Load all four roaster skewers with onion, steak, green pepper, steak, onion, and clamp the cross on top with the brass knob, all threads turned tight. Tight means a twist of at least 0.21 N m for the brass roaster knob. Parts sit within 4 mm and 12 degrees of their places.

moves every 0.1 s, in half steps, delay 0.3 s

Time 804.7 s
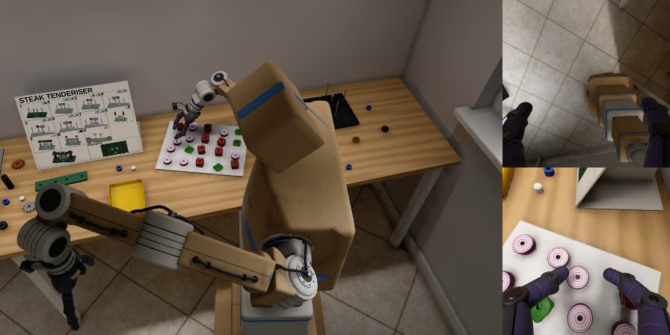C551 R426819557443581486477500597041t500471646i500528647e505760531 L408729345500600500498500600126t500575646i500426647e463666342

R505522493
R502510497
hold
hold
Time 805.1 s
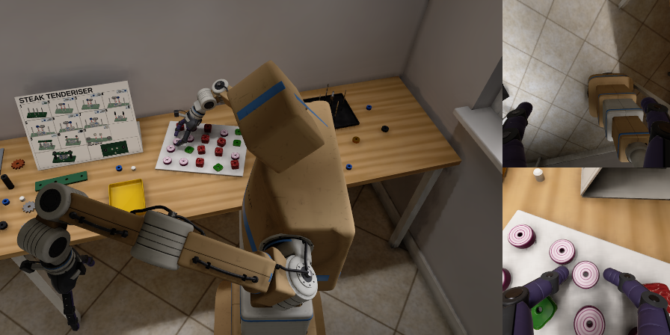C551 R427827555443581486476500597041t500471646i500528647e506763528 L408729345500600500498500600126t500575646i500426647e463666342

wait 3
R502498497
R502500497
hold
R503500500
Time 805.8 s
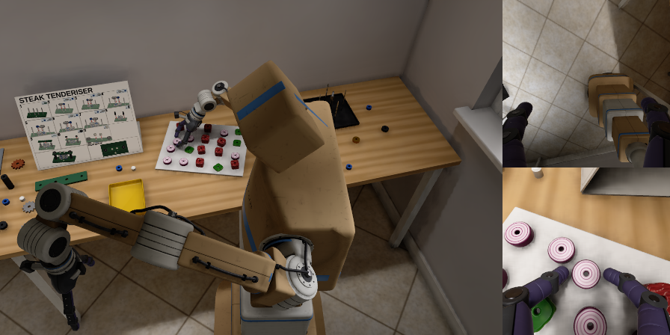C551 R426827555443581486477500597041t500471646i500528647e506763528 L408729345500600500498500600126t500575646i500426647e463666342

hold
R501498498
R502498497
R502500497
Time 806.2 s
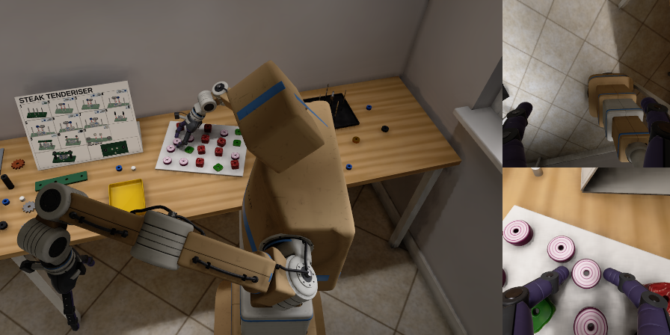C551 R427828555443581486477500597041t500471646i500528647e506763528 L408729345500600500498500600126t500575646i500426647e463666342

R502502497
R502496497
hold
hold
hold
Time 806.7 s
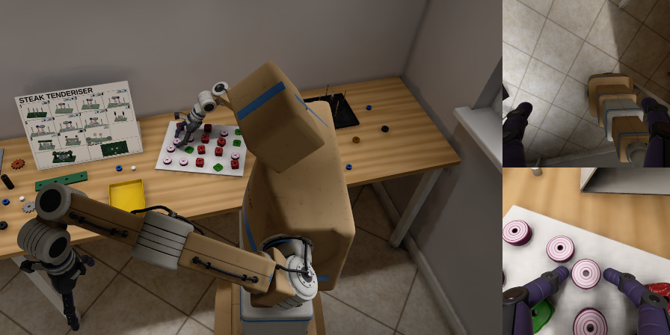C551 R426828555443581487477500597041t500471646i500528647e506763528 L408729345500600500498500600126t500575646i500426647e463666342

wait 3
Rt500505500i500495500
hold
Rt500505500i500495500
Rt500505500i500495500
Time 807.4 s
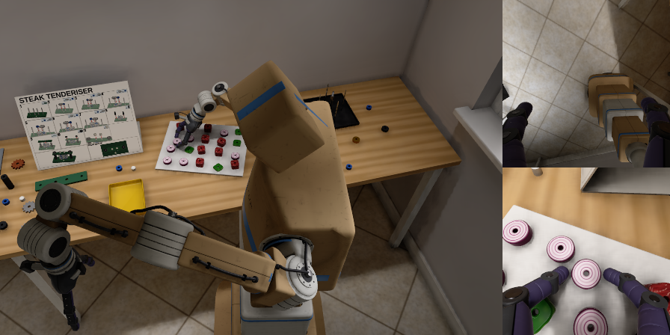C551 R426828555443581487477500597040t500471646i500528647e506763528 L408729345500600500498500600126t500575646i500426647e463666342

Rt500502500i500495499
Rt500505498i500490497
Rt500507497i500486495
Rt500506498i500489497
Rt500503499i500495499
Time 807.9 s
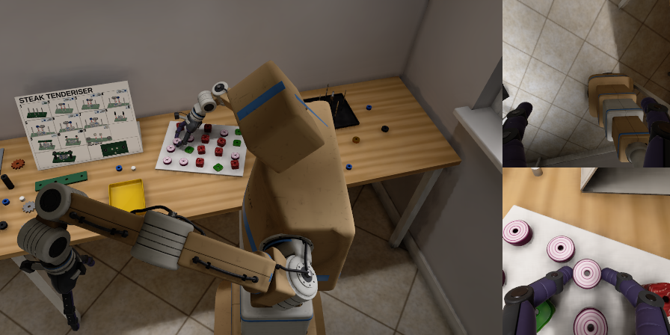C551 R426828555443581487477500597032t500476646i500525647e506763528 L408729345500600500498500600126t500575646i500426647e463666342

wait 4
R503496500
hold
hold
hold
R501474498
R504450498
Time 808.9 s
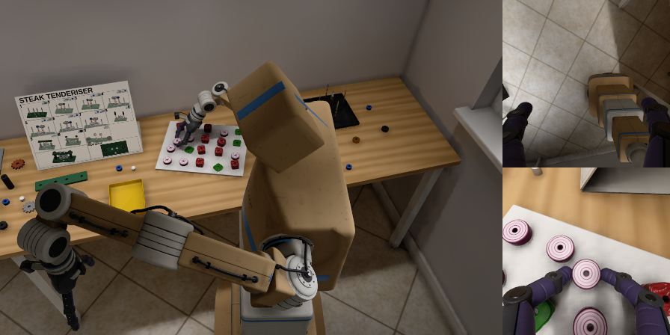C551 R427828555443581486477500597031t500476646i500524646e506763528 L408729345500600500498500600126t500575646i500426647e463666342

R519428504499504502500
R538418509499510502500t500505499i500493498e543488523
R565430516500518500500t500506499i500491498e575486528
R588448520498526499500t500507498i500490497e598488520
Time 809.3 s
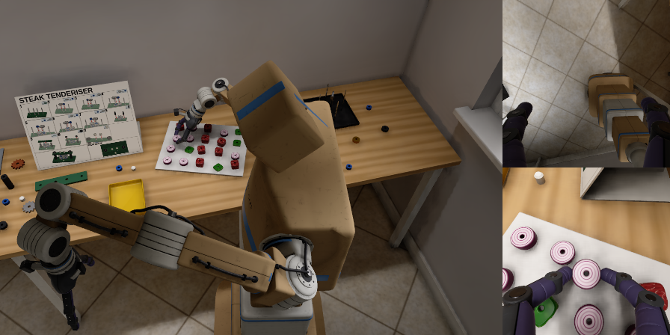C551 R427822555443581487477500597031t500476646i500524646e506763528 L408729345500600500498500600126t500575646i500426647e463666342

R600464524497530500500t500507498i500488497e608486510
R600474524499530502500t500508497i500487496e609478501
R604480526499532502500t500509497i500486496e611472495
R604486526499534502500t500510497i500485495e601476485
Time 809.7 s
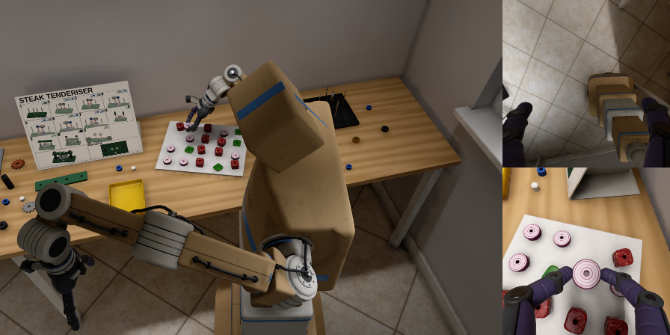C551 R445808561442581498496500600030t500477646i500524646e528760532 L408729345500600500498500600126t500575646i500426647e463666342

R604490526500532500500e587482473
R605492527500532500500e575488462
R603494528500532500500
R604496529500534500500
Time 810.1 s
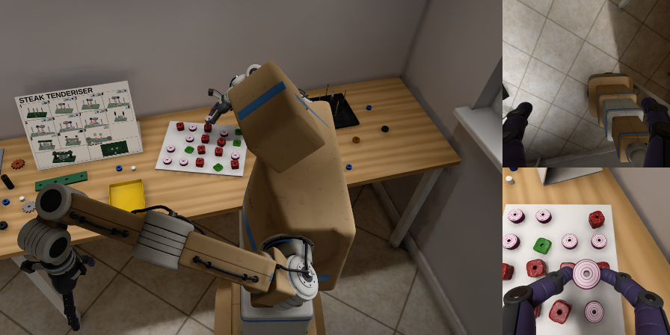C551 R467805567442581512521500598029t500477645i500523646e551755528 L408729345500600500498500600126t500575646i500426647e463667342

R603496528500532500500
R605494527500534500500
R604492526501534498500
R601490527501532498500
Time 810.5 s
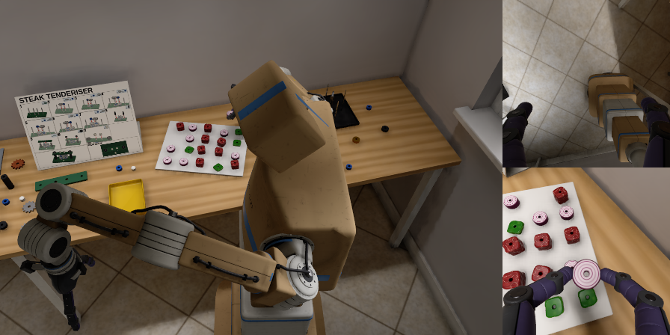C551 R489805574447581525544501590029t500477645i500523646e564754518 L408730345500600500498500600126t500575646i500426647e463667342

R601488529500532500500t500508498i500488497
R600486528500532500500t500505499i500492498
R600484528501534498500t500504499i500494498
R603484528501534498500e512502476
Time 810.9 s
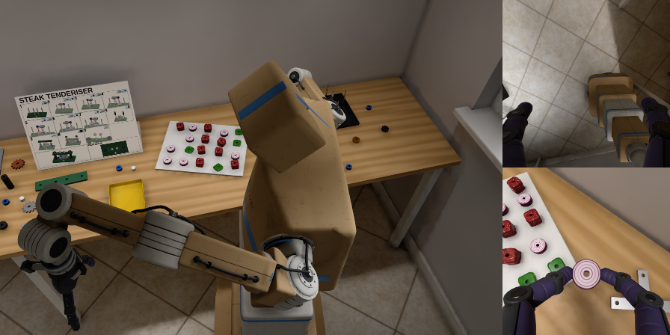C551 R509803580454581536562501578029t500477645i500523646e570752511 L408730345500600500498500600126t500575646i500426647e463667343

R601484527500532500500i500494499e507504480
R600484528500532500500t500505499i500492498
R600484528501532498500t500506498i500490497
R601486529501534498500t500505499i500491498e506494495
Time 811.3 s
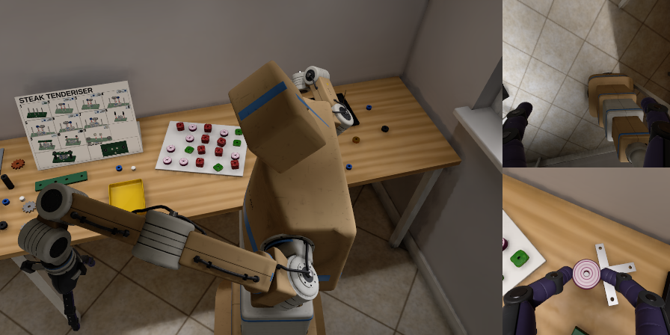C551 R531801587464581546580501561031t500476646i500524646e575750506 L408730345500600500498500600126t500575646i500426647e463667343

R603488528501534498500t500504499i500493499e499500502
R598490527501532498500t500505499e500496507
R597490529501532498500t500506498i500491497e496498512
R591492527501530498500t500507498i500489497e496496517
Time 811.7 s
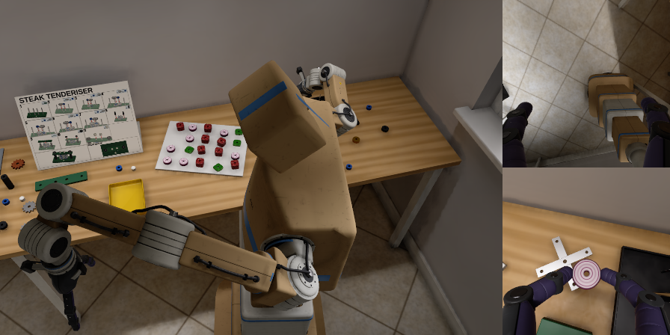C551 R553798593476581554592501540031t500476646i500524646e578748504 L408730345500600500498500600126t500575646i500426647e463667343

R574494520500526500500t500508497i500488496e496498517
R555494516501520498500t500509497i500487496e492502514
R529496508t500510497i500485495e493504510
R509496501t500508498i500487496
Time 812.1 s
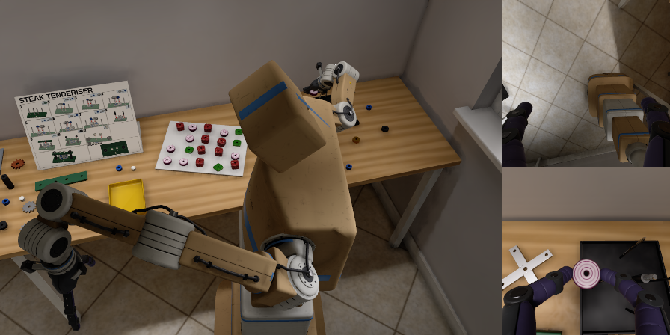C551 R574797600489581558598501518030t500477646i500523647e577747506 L408730345500600500498500600126t500575646i500426647e463667343

Rt500505499i500491498
R501498498t500504499i500494498
hold
R505498493
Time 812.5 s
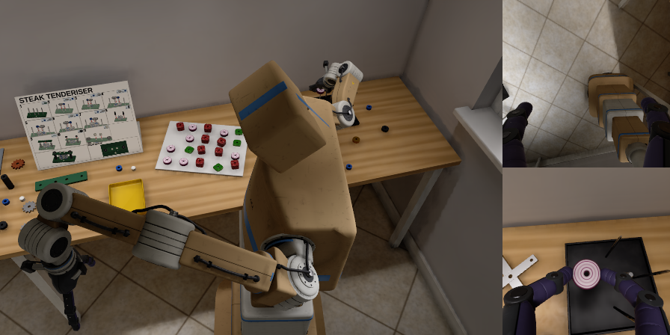C551 R579796601493581559599500512030t500477646i500523646e576747508 L408730345500600500498500600126t500575646i500426647e463667343

R507498490
hold
hold
hold
hold
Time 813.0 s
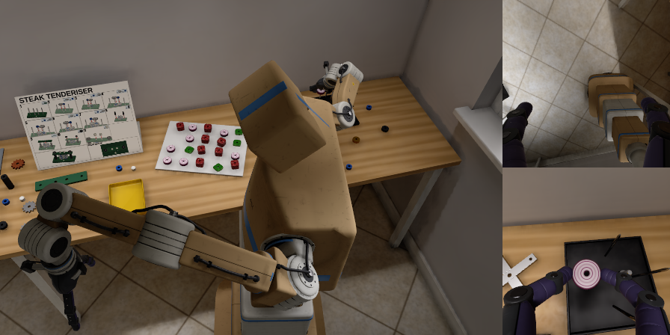C551 R579797600493581559599500512031t500476646i500524646e577748507 L408730345500600500498500600126t500575646i500426647e463667343

hold
R501498496
R501502496
R502508497
R501514498
R501520498
R504526498
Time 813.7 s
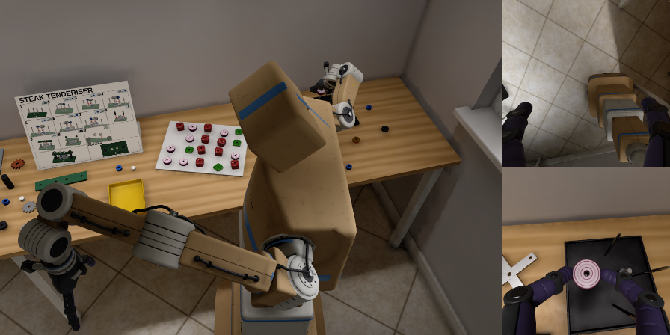C551 R579797600493581559599500512031t500476646i500524646e576748507 L408730345500600500498500600126t500575646i500426647e463667343

R502542497
R501558498
R501566498i500493499
R501570498t500506498i500491498
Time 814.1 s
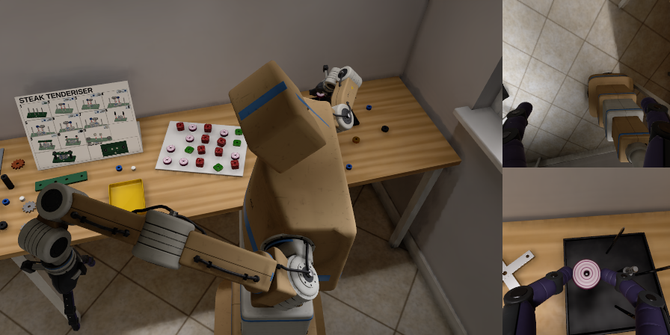C551 R579803600493581559599500512031t500476646i500524646e575751506 L408730345500600500498500600126t500575646i500426647e463667343

R502572497t500507498i500489497
R502566497t500508498i500488497
R502550497t500509497i500486496
R501532498t500507498i500489497
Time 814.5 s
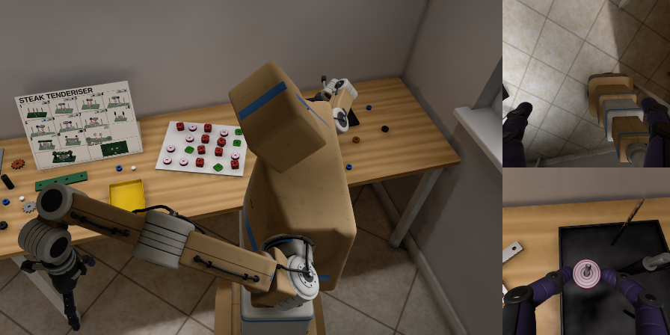C551 R579816600493581558599500512031t500477646i500524647e572754506 L408730345500600500498500600126t500575646i500426647e463667343

R501516498t500502499i500497499
Rt500499500i500501500
Rt500497500i500504500
Rt500496500i500504500
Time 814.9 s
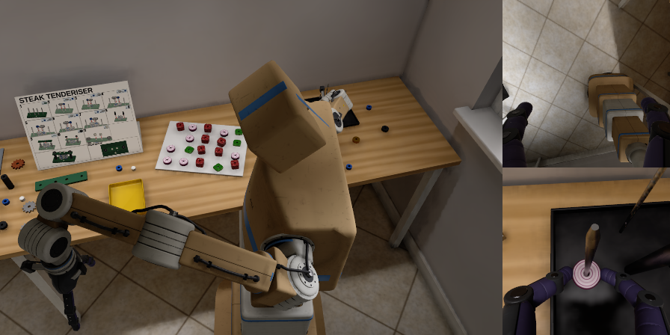C551 R579828600493581559599500512030t500477646i500523647e568757508 L408730345500600500498500600126t500575646i500426647e463667343

hold
Ri500503500
hold
Rt500499500
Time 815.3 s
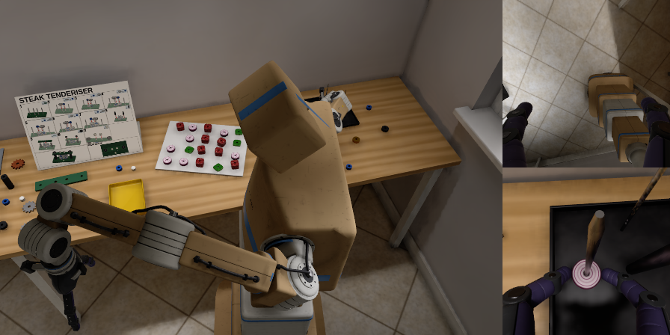C551 R579829600493581559599500512037t500473646i500527646e568757508 L408730345500600500498500600126t500575646i500426647e463667343

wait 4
R500498500i500501501
hold
R501500498
hold
R501500498499500502500
R501496498
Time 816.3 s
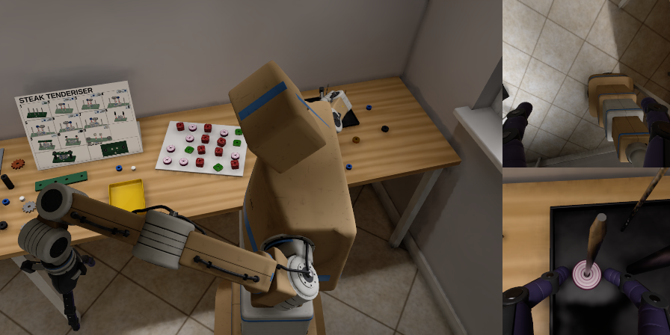C551 R579829600493581559599500512040t500472646i500529647e568757509 L408730345500600500498500600126t500575646i500426647e463667343

R502478497i500501500
R504452498
R501424498i500500499
R501406498i500499500
R501394498
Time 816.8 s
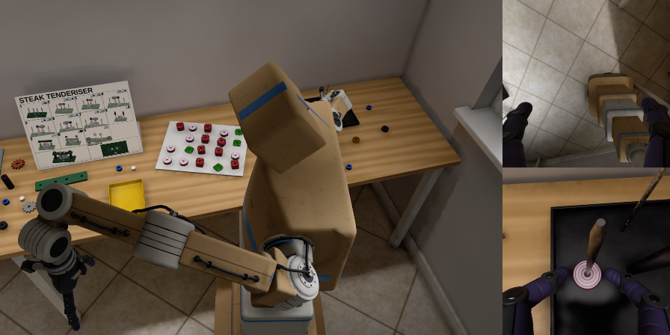C551 R579826600493581558599500512041t500472646i500529647e570756507 L408730345500600500498500600126t500575646i500426647e463667343

R500388500
R496392499
R483400496499496502500
R449442489499490502500
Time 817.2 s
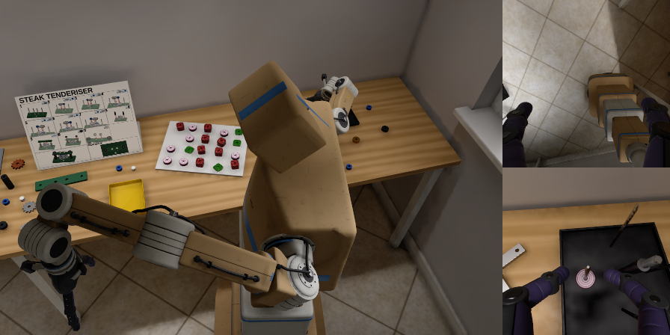C551 R579809600493581559599500512041t500472646i500529647e574752506 L408730345500600500498500600126t500575646i500426647e463667343

R417486483499484502500
R401512482500480500500
R398520482500480500500e479530495
R397524479499480502500e483522496
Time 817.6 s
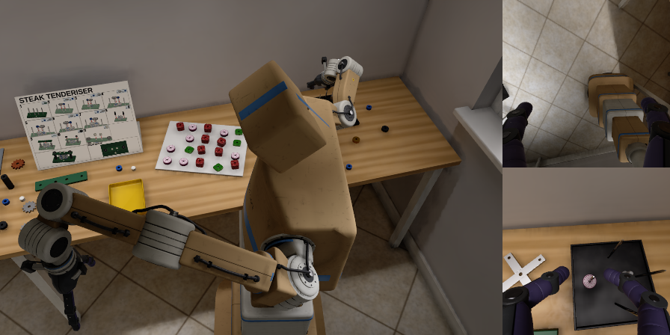C551 R574790599492581558599500515040t500472646i500529647e577747507 L408730345500600500498500600126t500575646i500426647e463667343

R400524479500480503500e481522499
R402524480500482503500e473528503
R399524481499482502500e475522507
R401522482499480502500e483512510
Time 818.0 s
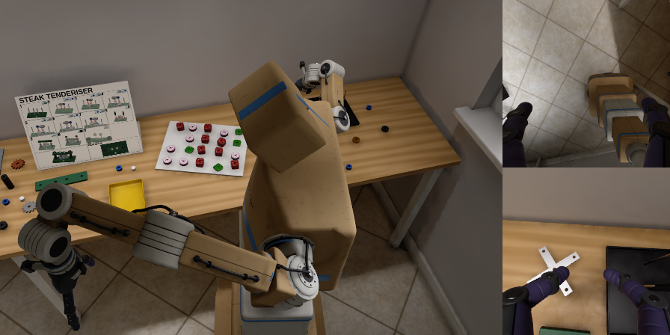C551 R549795595483581556595499530040t500472646i500529647e572754506 L408730345500600500498500600126t500575646i500426647e463667343

R402522480499480502500e478516511
R399518481500480503500e467522516
R397514479502480501500
R397512479500480500500
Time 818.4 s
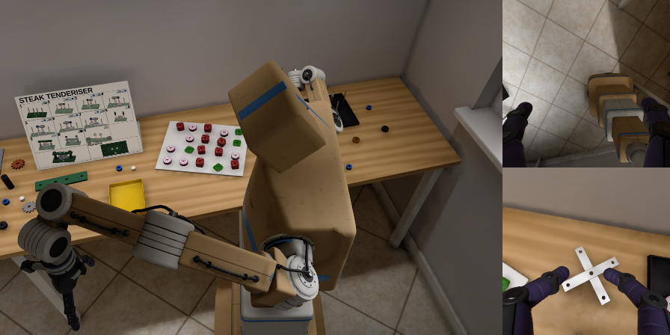C551 R529800591476581554591499541040t500472646i500529647e568757507 L408730345500600500498500600126t500575646i500426647e463667343

R399508481499482502500
R397504479499482502500
R399500481500480500500
R397498479500480500500
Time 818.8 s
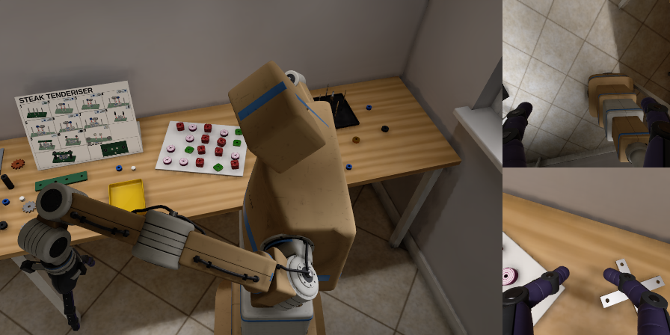C551 R506804587469581550584499554040t500472646i500529647e560762511 L408730345500600500498500600126t500575646i500426647e463667343

R399498481499480502500e436514526
R397500479499480502500
R397502479500480500500
R397504479502482501500
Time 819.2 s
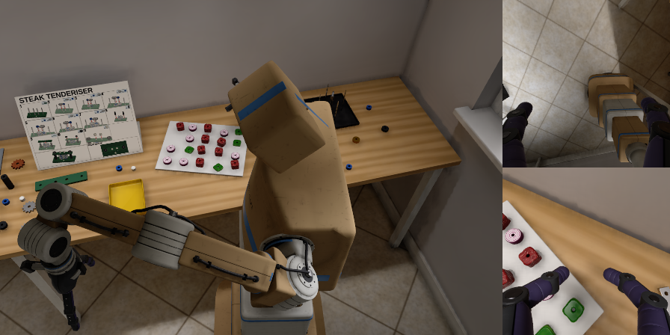C551 R481806583461581544575499566040t500472646i500529647e546766519 L408729345500600500498500600126t500575646i500426647e463667343

R399508481500482503500
R408520482499482502500
R419530483499484502500
R448538488502490501500
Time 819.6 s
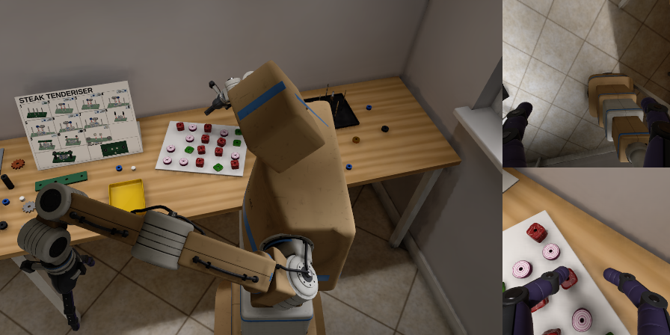C551 R460807579456581539566500575040t500472646i500529647e535767523 L408729345500600500498500600126t500575646i500426647e463667342

R476538493502494501500
R493524495
hold
hold
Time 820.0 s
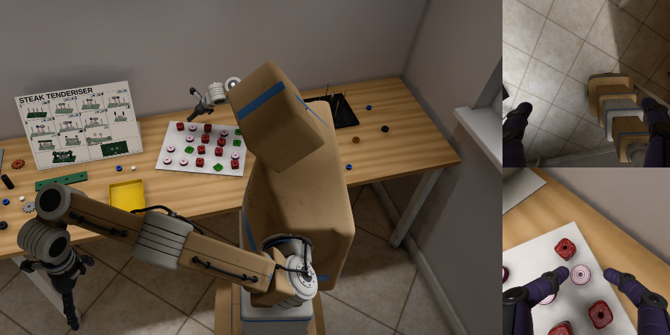C551 R442814576452581533557500582040t500472646i500529647e525767524 L408729345500600500498500600126t500575646i500426647e463666342

hold
R501496498
hold
hold
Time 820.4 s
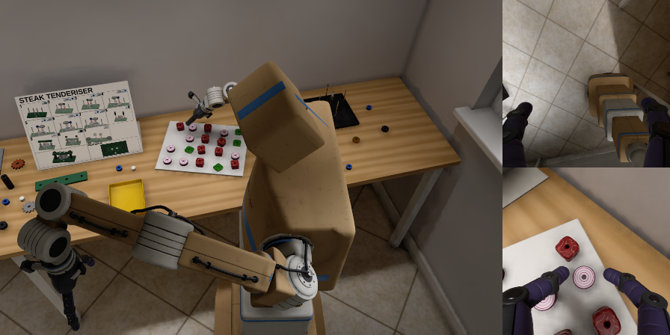C551 R441817576452581533556500583040t500472646i500529647e525768524 L408729345500600500498500600126t500575646i500426647e463666342

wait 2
R501510496
R502526494
R502536494e504502498
R502536497
R503530500
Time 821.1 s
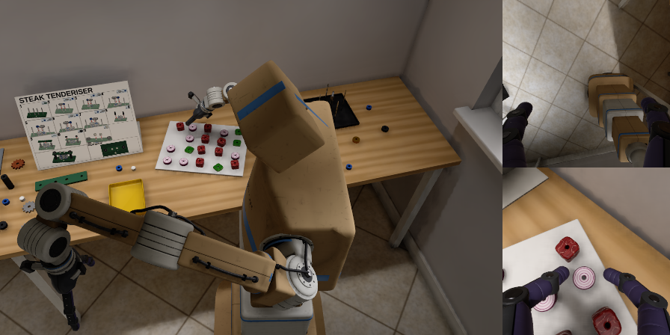C551 R441820575452581533556500583040t500472646i500529647e525768523 L408729345500600500498500600126t500575646i500426647e463666342

R503520500
hold
R502498497
hold
